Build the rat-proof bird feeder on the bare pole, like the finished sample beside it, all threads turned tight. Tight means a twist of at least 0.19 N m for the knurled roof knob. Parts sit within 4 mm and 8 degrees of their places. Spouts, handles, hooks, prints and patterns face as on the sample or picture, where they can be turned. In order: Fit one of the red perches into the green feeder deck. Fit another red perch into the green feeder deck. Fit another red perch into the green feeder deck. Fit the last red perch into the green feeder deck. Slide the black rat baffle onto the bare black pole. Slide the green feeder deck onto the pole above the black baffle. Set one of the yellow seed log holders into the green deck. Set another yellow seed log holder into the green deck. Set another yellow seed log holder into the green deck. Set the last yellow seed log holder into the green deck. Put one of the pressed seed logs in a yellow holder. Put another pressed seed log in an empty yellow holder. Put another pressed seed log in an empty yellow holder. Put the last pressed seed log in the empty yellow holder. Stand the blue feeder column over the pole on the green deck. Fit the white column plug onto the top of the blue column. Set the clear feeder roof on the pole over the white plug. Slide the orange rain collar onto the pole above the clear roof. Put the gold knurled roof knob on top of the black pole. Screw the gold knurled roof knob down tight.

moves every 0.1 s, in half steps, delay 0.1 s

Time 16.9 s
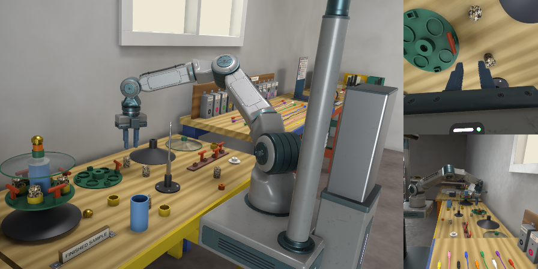C517 R442614564501600498586500552027e524535558

R631460506500538500500
R633466506500540500500
R633470504500542500500
R633472504500542500500
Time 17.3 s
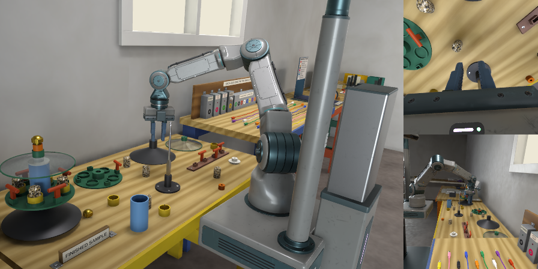C517 R468606565499600499596501527027e548519554

R633472504498542499500
R633472506498540499500
R633472506501540498500
R633472506501538498500
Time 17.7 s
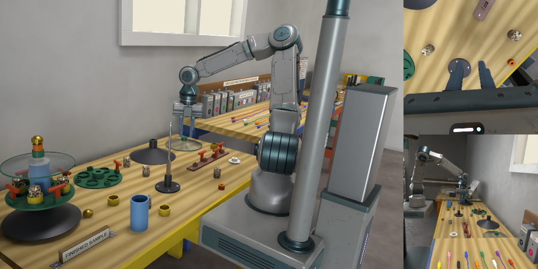C517 R494600567498600499600502499027e569507542

R633470506501534498500
R630470507500530500500
R616474507500522500500
R596480504498516499500
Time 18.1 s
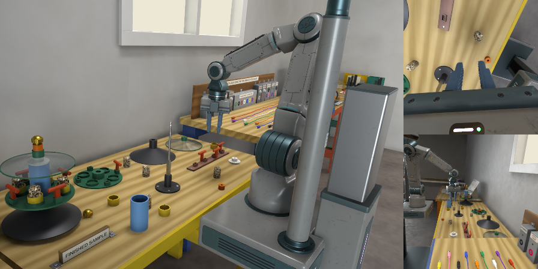C517 R520594568498600500597502476027e584498523

R566490503499510497500
R541494503501506498500
R518498502
hold
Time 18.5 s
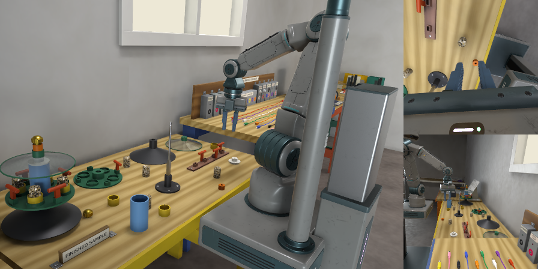C517 R533592569499600501595501470027e591496514

hold
R500500500
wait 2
R499496502
R501490504502502501500
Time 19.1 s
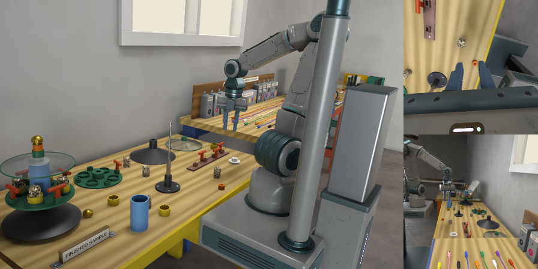C517 R533592569499600500595501470027e592496513

R501482509506504500500
R504476514508506501500
R503468518510506501500
R504460520511506499500
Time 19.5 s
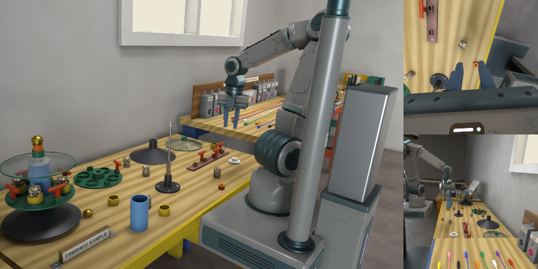C517 R533589570499600504595502468027e591495510

R501454522513506498500e479484461
R501450522515508499500e470480456
R500448525517508499500e465480453
R500446525516508497500e460480455
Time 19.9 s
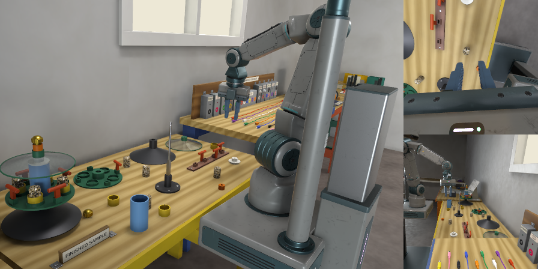C517 R534580574499599513593505464027e588492503

R496446526516508495500e451482456
R492446525516508495500e444482458
R489450526516508495500e439484463
R484458528515508492500e432488471
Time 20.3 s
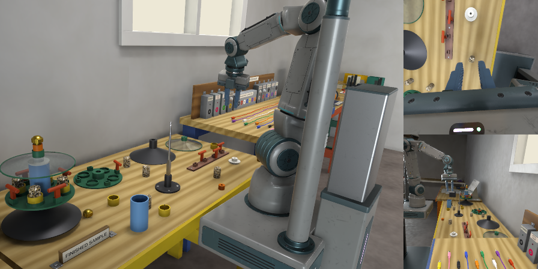C517 R533569580503597524591507460027e579488495

R481466532513506492500e426492482
R479474533511506491500e421494491
R478484535508506490500
R475498538506506489500
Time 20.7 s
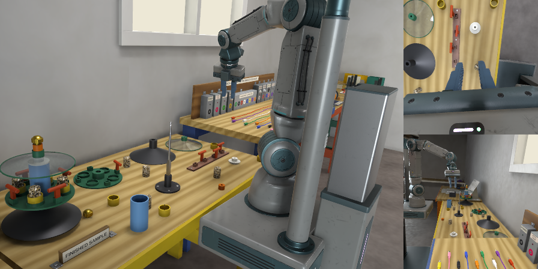C517 R530562585508594532590507456027e564486490

R472512541503504491500e422508525
R475524544500504494500e429512537
R480538548496504494500e437516551
R482550549493504496500e441522558
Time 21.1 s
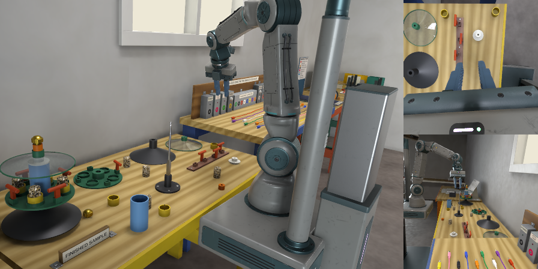C517 R525562593517592534588502453027e548488495

R484560547492504497500e449526565
R490566549490504499500e460528571
R494572549489506503500e470530577
R498578546486506504500e480532580
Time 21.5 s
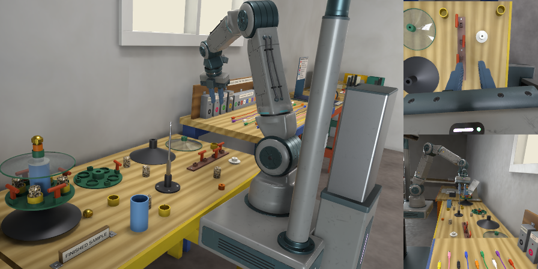C517 R521574603520594529587497450027e538492507

R501580540487506508500e491534577
R504580537486506510500e500534576
R508578534486506510500e507536574
R509574530486506510500e515534570
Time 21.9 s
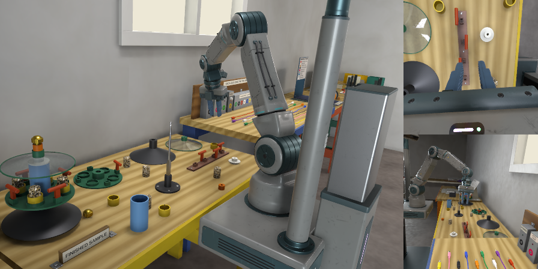C517 R521590612517597518585495447027e535499523

R510568528487506513500e521534564
R511560525489508513500e523532556
R510554520491508514500e525528551
R507548517492506512500e525526544
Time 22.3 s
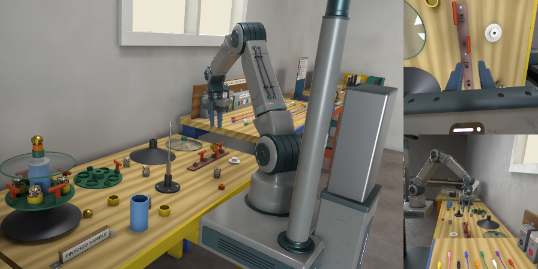C517 R523604618510599509583497444027e538506537

R508542513492506510500e525524538
R507534511495506509500e522520530
R506524508495504509500
R504518506497502508500
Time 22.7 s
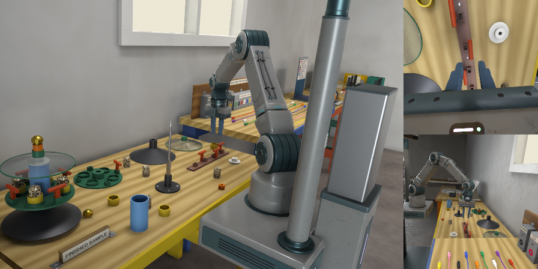C517 R525612621503600503580500440027e543511545

R503512505499502504500
hold
R500500500
hold
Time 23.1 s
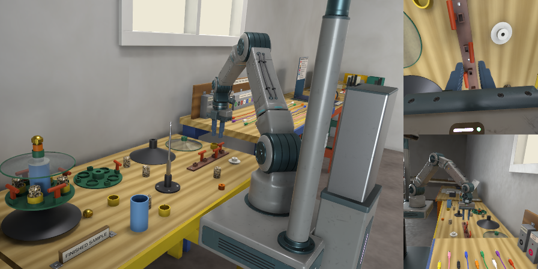C517 R525615622500600502579501439027e545513547

hold
R502520501
R504542501
R502562501
R500564500
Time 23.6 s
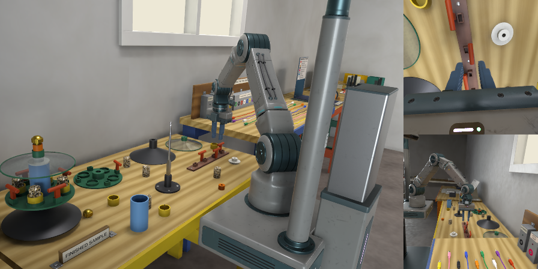C517 R525617622500600502579501439027e544514548

R501558498
R500546500
R500532500
R500518500
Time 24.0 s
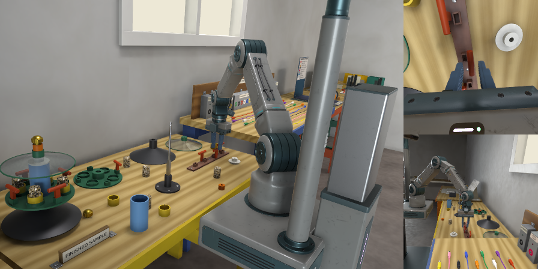C517 R526630622500600502579501439027e543519553

R500508500
hold
hold
R500500500500500500473
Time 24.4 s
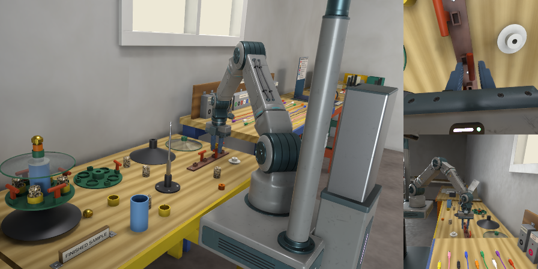C517 R526633622500600502579501439027e543520554

hold
hold
hold
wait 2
R500482500
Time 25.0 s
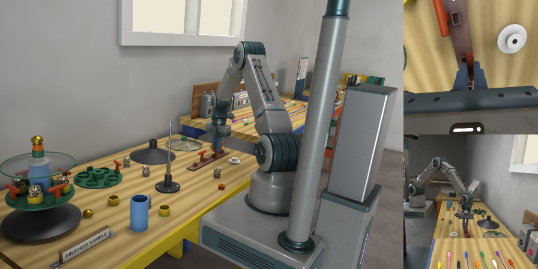C517 R526633622500600502579501439010e543520554

R499462497
R489436490
R473422479500502500500e501460460
R447422457500504500500e490454448
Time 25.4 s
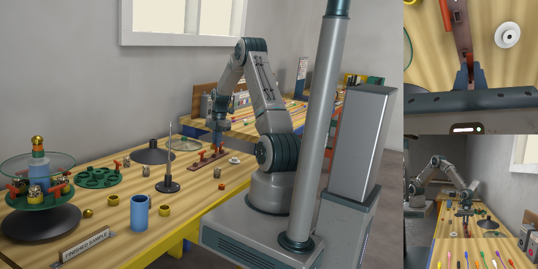C517 R524624621500600502579502439010e543517551

R424436437498506499500e477456442
R404458420498506499500
R397476415500506500500
R396490413500508500500
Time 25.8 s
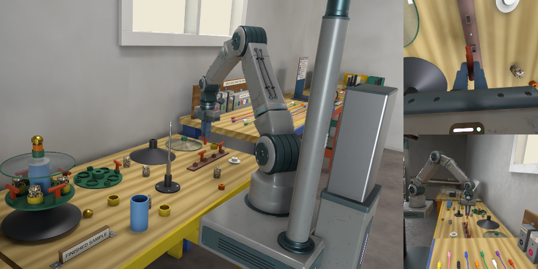C517 R509613608500600502577501436010e539508540

R394500412500508500500
R394506412498508499500
R394510412499508502500
R394512412499510502500
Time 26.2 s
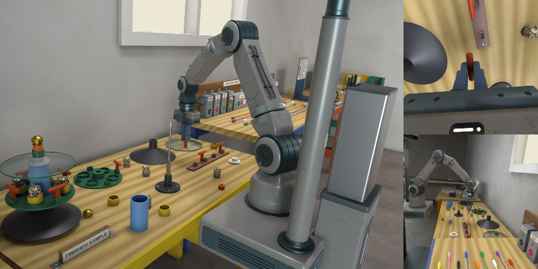C517 R488613590500600502573501432010e530505530

R394514412500510500500
R394514412500508500500e453508472
R394514412500506500500
R396512413499506502500
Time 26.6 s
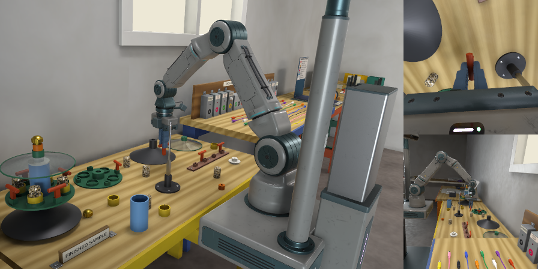C517 R466615572500600502568501427010e520506523

R394514412499506502500
R394514412500506500500
R394514412500504500500
R396516415
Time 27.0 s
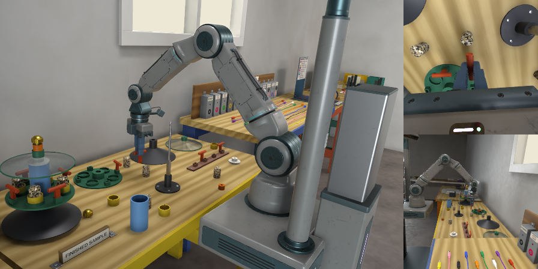C517 R445618555500600501565501424010e509509517

R403520419499502502500
R418528431
R437534448
R463534471
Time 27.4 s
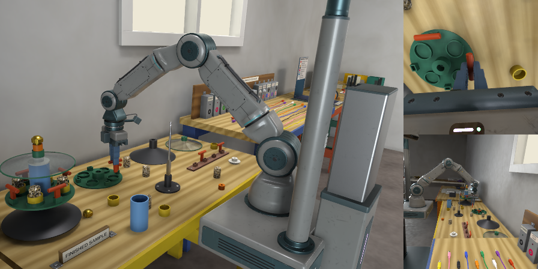C517 R427623539499600501565501424010e497516510

R485528489e485518506
R499516497
hold
hold
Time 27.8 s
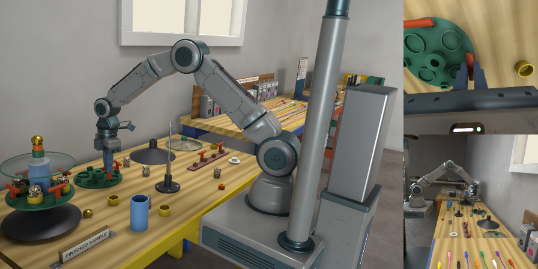C517 R424628536499600501564501424010e493521510

hold
R499500502
R497502501
R494504500
R490504499
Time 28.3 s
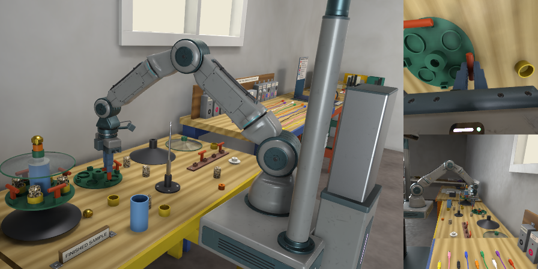C517 R424628537499600501565502424010e493521510

R492506499500502500500
R498510499
R500512500
R500514500
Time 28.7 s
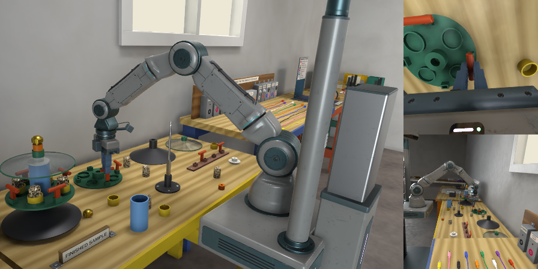C517 R422629536499600501564501423010e492522510

R500514500
R500518500
R500524500
R500528500
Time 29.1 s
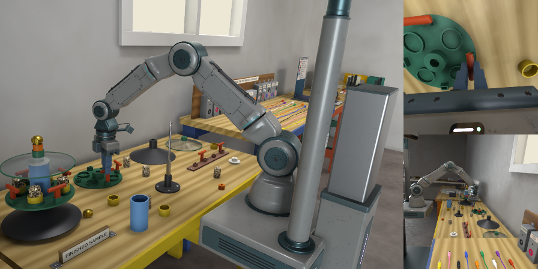C517 R422630536499600501564502423010e491523510

R497502501
R500502500
R500502500
hold
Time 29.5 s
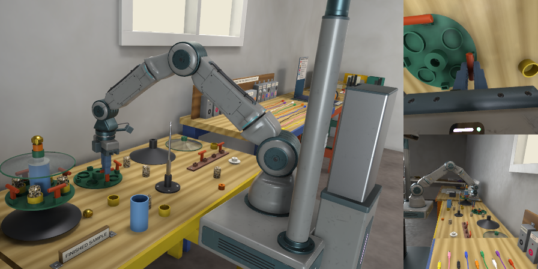C517 R422630537499600501564501423010e491523510

hold
hold
R501510498
R501522496498500499500
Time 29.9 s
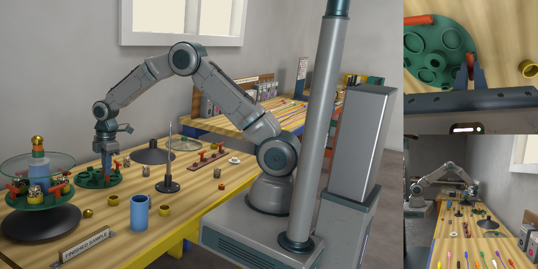C517 R422630537499600501564501423010e491523510

R501530496
R501528498
R503518499
hold
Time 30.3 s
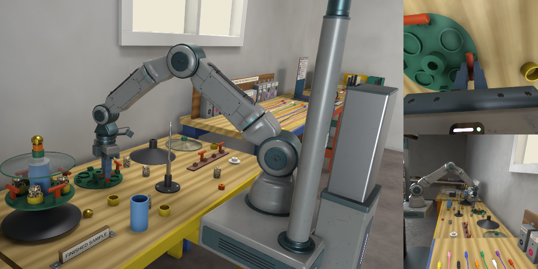C517 R422633536499600501564502423010e490524511

hold
R501508498
R501502498498500499510
R501500498498500499508
hold
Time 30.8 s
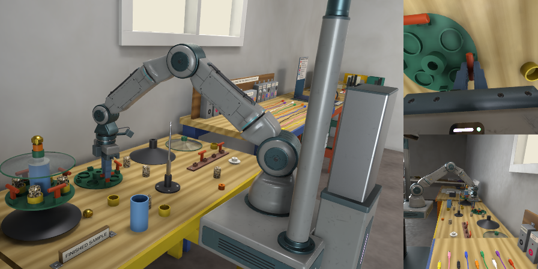C517 R422633536499600501564501423010e490524510

R502498501500500500500
R500496500
R500480500
R501462503
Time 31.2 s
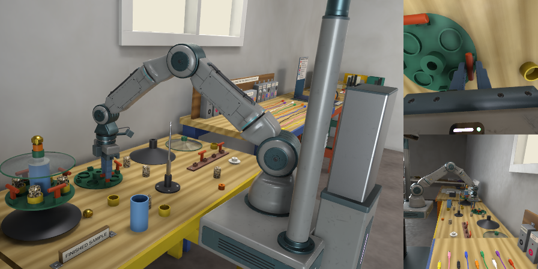C517 R423633536499600500564501423018e490524510

R516442514500498500500
R534436530500496500509
R564444555500494500500
R589462576500492500500
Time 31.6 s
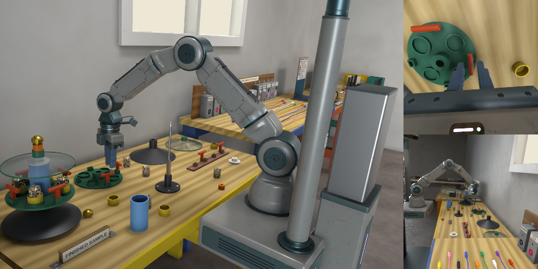C517 R427622540499600500566501424027e495518510

R606482588500492500500
R609494591500490500500
R611502592500488500500e558478547
R610504593500488500500e558484549
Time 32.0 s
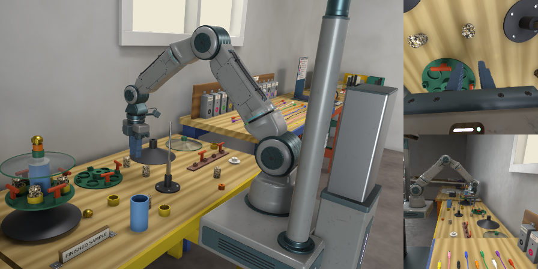C517 R447619557499600501570501429027e507510516

R610506593500488500500e556488548
R608506593501488498500
R609504591501488498500
R609502591500490500500
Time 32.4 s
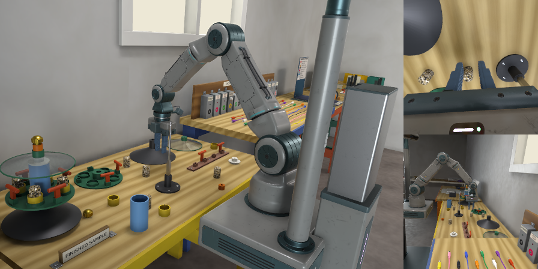C517 R467620574499600501575501434027e518508526

R611500592500490500500
R610500593500492500500
R608502593501494498500
R604504587501496498500
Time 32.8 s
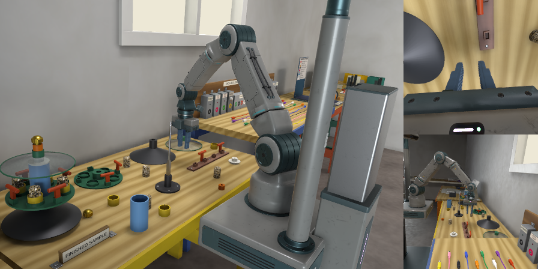C517 R491620594499600501580501440027e529508534

R589512574
R571520559e535522541
R542526537
R522526518
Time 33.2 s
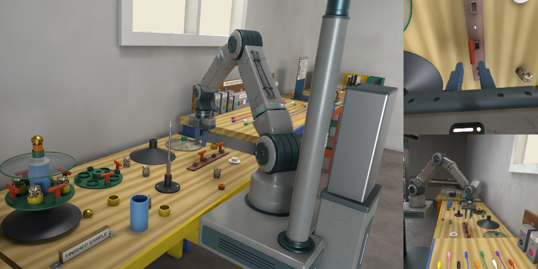C517 R508623609500600501581500441027e536511543

R503516503
hold
hold
R500500500
hold
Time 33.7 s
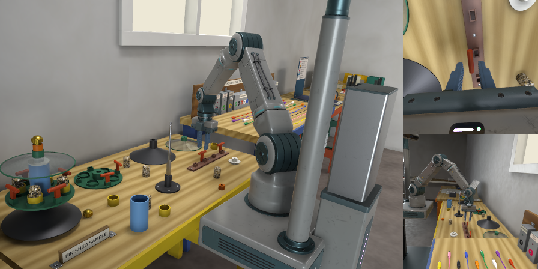C517 R510625610500600501581501441027e537513545

R500508500
R498522499499500502500
R499534497
R499536497
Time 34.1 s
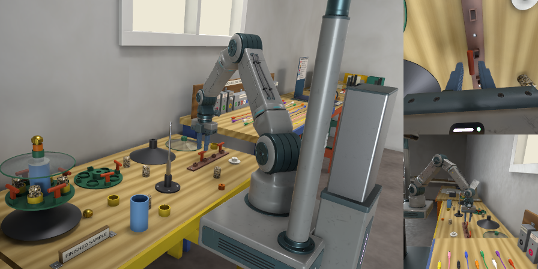C517 R509628610499600501581501441027e537514546

R501528498
R500518500
R500508500
hold
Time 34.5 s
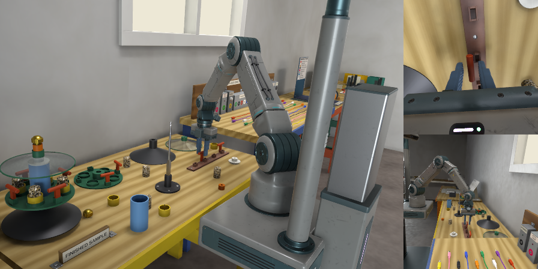C517 R509633610499600501581501441027e536517548

hold
R500500500500502500473
hold
hold
